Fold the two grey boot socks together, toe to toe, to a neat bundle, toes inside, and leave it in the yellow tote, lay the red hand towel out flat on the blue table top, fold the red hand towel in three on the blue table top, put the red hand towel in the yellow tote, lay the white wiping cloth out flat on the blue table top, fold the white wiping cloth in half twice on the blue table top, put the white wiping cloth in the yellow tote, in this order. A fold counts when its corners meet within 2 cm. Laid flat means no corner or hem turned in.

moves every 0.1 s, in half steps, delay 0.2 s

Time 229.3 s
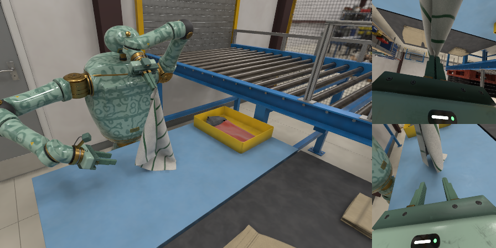C528 R432633421567550554563500422041e334585424 L472570454548564440578500562002e499517532

hold
hold
hold
hold
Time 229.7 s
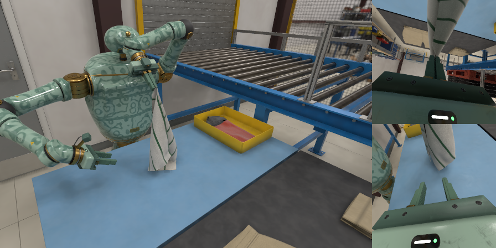C528 R432633421567550554563500422041e333585424 L472570454548564440578500562002e500517532

hold
hold
hold
hold
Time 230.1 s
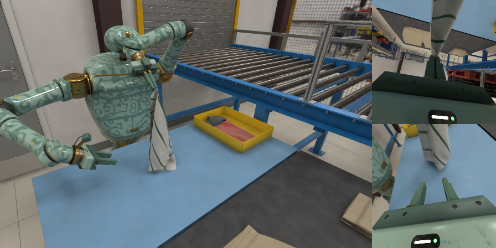C528 R432633421567550554563500422041e333585424 L472570454548564440578500562002e500517532

hold
hold
hold
hold
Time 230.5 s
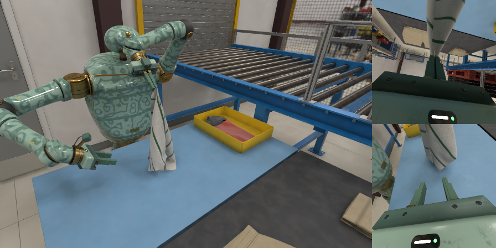C528 R432633421567550554563500422041e333585424 L472570454548564440578500562002e500517532

hold
hold
hold
hold
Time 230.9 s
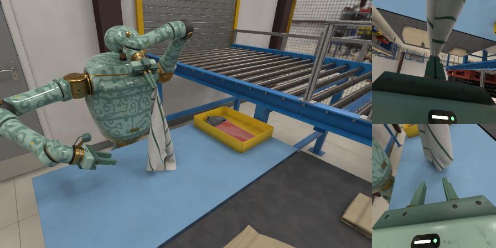C528 R432633421567550554563500422041e333585424 L472570454548564440578500562002e500517532

hold
hold
hold
hold
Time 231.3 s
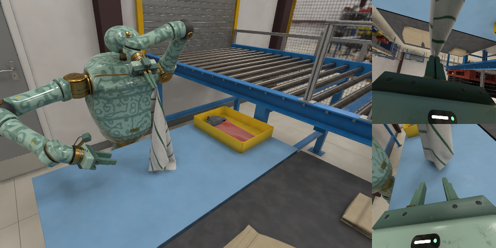C528 R432633421567550554563500422041e333585424 L472570454548564440578500562002e500517532

hold
hold
hold
hold
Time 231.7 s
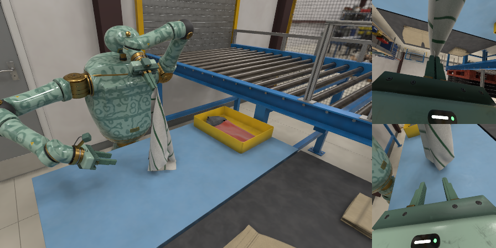C528 R432633421567550554563500422041e333585424 L472570454548564440578500562002e500517532

hold
hold
hold
hold
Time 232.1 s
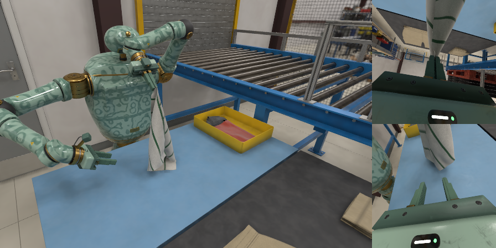C528 R432633421567550554563500422041e333585424 L472570454548564440578500562002e500517532

hold
hold
hold
hold
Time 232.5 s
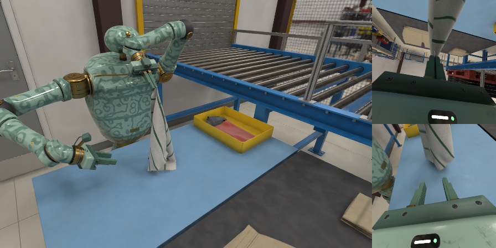C528 R432633421567550554563500422041e333585424 L472570454548564440578500562002e500517532

hold
hold
hold
hold
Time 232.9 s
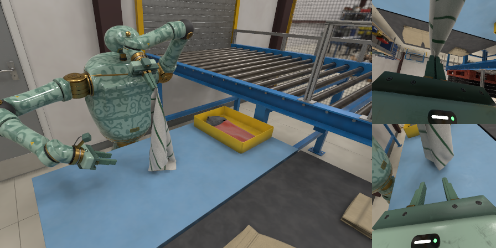C528 R432633421567550554563500422041e333585424 L472570454548564440578500562002e500517532

hold
hold
hold
hold
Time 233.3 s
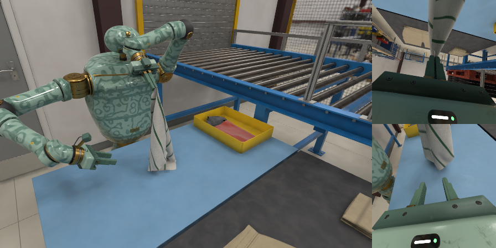C528 R432633421567550554563500422041e333585424 L472570454548564440578500562002e500517532

hold
hold
hold
hold
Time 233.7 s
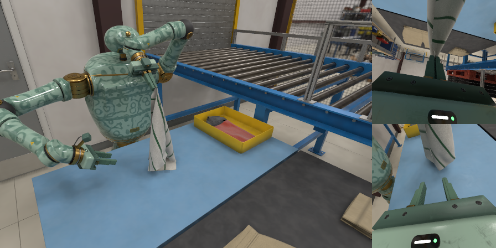C528 R432633421567550554563500422041e333585424 L472570454548564440578500562002e500517532

hold
hold
hold
hold
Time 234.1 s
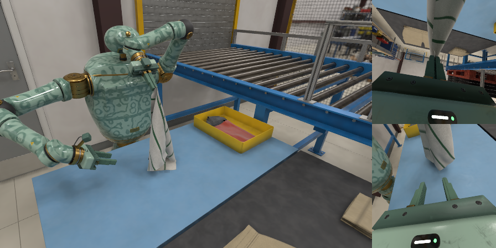C528 R432633421567550554563500422041e333585424 L472570454548564440578500562002e500517532

hold
hold
hold
hold
